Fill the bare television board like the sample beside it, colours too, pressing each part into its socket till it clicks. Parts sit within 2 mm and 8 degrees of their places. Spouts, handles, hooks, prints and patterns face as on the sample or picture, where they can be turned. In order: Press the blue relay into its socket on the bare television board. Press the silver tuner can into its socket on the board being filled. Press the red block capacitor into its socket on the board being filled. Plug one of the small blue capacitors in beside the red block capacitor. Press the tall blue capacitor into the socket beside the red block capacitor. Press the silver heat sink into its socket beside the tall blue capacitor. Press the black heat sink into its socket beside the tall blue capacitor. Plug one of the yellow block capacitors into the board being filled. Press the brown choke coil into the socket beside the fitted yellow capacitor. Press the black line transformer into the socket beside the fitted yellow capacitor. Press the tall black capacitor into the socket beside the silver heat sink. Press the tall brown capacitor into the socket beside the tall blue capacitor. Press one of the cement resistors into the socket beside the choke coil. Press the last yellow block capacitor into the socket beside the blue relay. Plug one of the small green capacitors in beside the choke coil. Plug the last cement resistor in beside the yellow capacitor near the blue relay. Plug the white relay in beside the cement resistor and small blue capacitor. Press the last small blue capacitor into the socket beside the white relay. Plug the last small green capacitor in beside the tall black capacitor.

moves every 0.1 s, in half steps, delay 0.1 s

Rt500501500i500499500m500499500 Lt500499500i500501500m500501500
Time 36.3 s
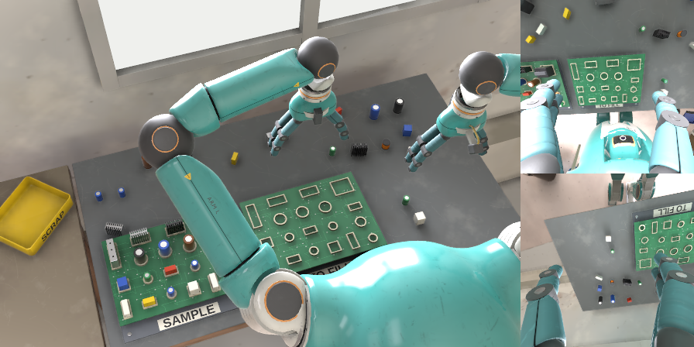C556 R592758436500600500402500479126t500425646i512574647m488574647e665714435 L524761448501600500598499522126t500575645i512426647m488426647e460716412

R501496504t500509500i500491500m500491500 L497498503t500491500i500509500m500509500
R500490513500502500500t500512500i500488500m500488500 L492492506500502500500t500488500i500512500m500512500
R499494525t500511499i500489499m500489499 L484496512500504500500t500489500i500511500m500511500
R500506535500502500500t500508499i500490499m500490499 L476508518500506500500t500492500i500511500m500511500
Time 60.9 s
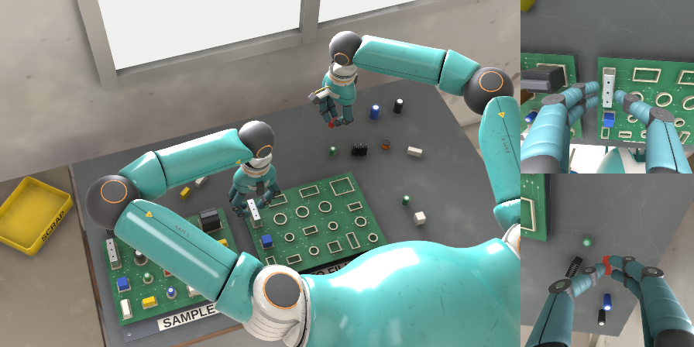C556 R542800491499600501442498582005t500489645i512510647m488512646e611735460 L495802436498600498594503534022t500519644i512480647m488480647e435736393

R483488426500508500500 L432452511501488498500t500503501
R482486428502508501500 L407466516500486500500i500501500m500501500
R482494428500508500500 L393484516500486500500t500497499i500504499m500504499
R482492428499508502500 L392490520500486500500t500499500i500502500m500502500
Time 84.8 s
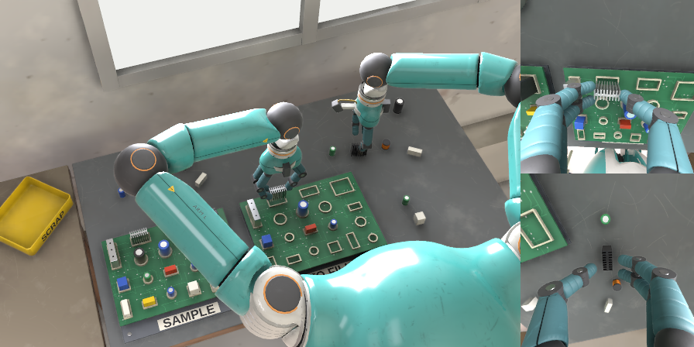C556 R560806484500600500495500600030t500476646i512523647m488523647e628731459 L510803446498600499594502533033t500526645i512475646m488475646e447733409

R500500500 Lt500494499i500503500m500504499
Lt500493498i500504499m500505499
Li500505499
Lt500494499
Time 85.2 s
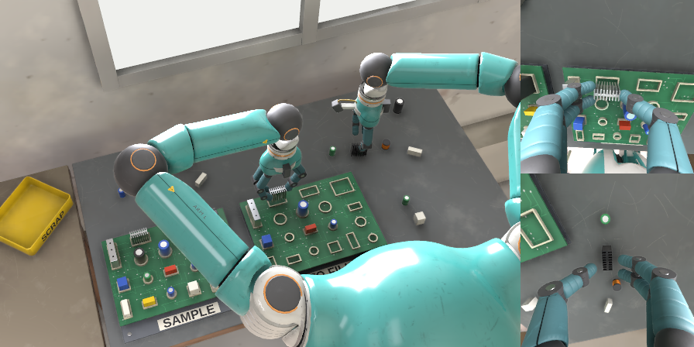C556 R560806484500600500495500600030t500476646i512523647m488523647e628731459 L510803446498600499594502533033t500525645i512475647m488475646e447733409

Lt500495499i500504499m500504499
R500504500 L500504500501498498500t500496499i500503499
R500510500 L498508499m500503499
R500518500 L498512499501498498500t500497499
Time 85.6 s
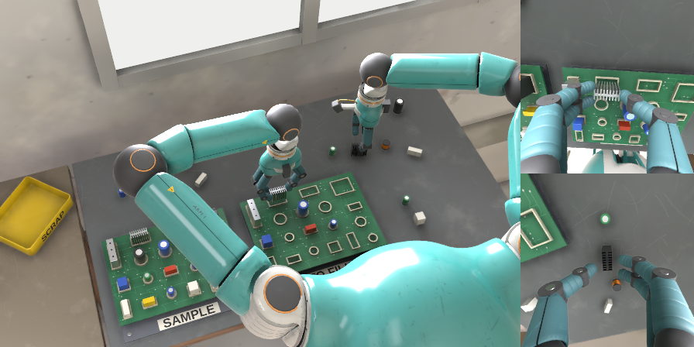C556 R560807484500600500495500600030t500476646i512523647m488523647e628732459 L510804446499600500594501534033t500525646i512475646m488475646e446733408

R500522500t500504500i500496500m500496500 L500514500501498498500i500502499
R500522500t500505500i500495500m500495500 L500512500501498498500t500496499i500503499
R500520500t500505500i500495500m500495500 L500512500t500496499i500502500
R500514500t500505500i500495500m500495500 L500508500t500499500i500501500m500501500
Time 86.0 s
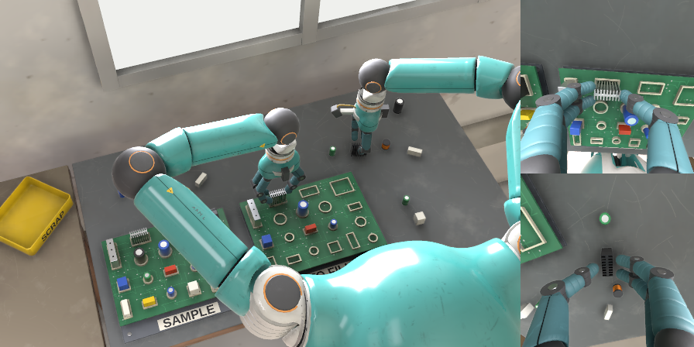C556 R560812483500600500495500600021t500481645i512519647m488519647e628734459 L509807446500600500594500535033t500526646i512475646m488475646e446735408

R500508500t500505500i500495500m500495500 L500506500t500501500i500499500m500499500
Rt500505500i500495500m500495500 Lt500503500i500498500m500498500
Rt500501500i500494500m500495500 L500504500t500504500i500497500m500496500
Rt500506498i500495498m500495498 Li500497500
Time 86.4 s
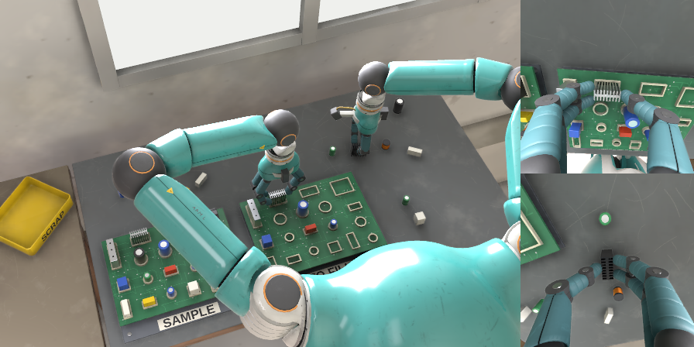C556 R559813483500600500495500600014t500484646i512515647m488515647e628735460 L509807446500600500594500535038t500529646i512473646m488473646e446735408

Rt500517492i500488494m500488494 L500498500
Rt500526486i500481491m500481491 L500488500
Rt500528484i500480490m500480490 L500480500t500495500i500504500m500504500
Rt500527485i500479490 L500478500t500488500i500512500m500512500
